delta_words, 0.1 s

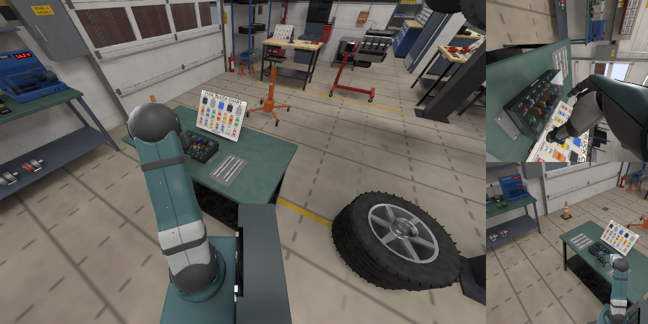R -296 606 706, 34 71 62, -87 -1 49, 57, tips 15 -2 124, 15 96 125, 6 44 74. Base. Head -90 47. Camera 817, 0 73 69, 100 0 0

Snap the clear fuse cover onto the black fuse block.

R right 1 near 3 tipaway 0 open 1t500500500i500500501m500500500 B500500500
